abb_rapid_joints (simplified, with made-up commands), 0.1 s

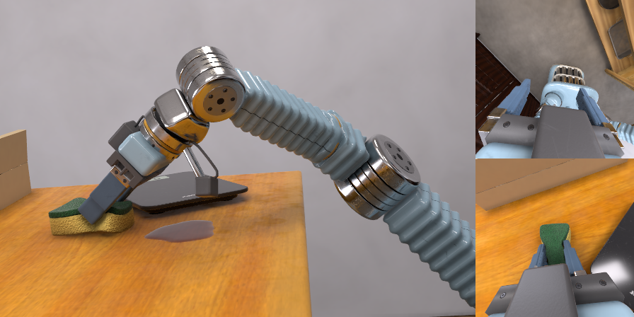R joints 31 26 54 47 -83 85 48, 592 -527 952, 43 -61 -67, -82 -57 0, 36. L joints -30 13 -7 59 -19 115 16, 424 203 948, 0 0 -100, 0 -100 0, 94. Torso joints 242. Camera 1046 302 1146, -63 -76 -16, -76 65 -8
T_ROB_R: MoveAbsJ [31.2,26.4,54.1,47.1,-83.0,85.0,47.5], v10, fine, tool0;
T_ROB_R: g_MoveTo 35.8;
T_ROB_L: MoveAbsJ [-29.8,12.6,-6.7,59.2,-18.8,115.1,16.1], v10, fine, tool0;
T_ROB_L: g_MoveTo 94.0;
Set_torso [242.0];

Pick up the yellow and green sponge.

T_ROB_R: MoveAbsJ [30.8,26.3,54.0,46.6,-83.0,85.5,47.2], v20, fine, tool0;
T_ROB_R: g_MoveTo 32.5;
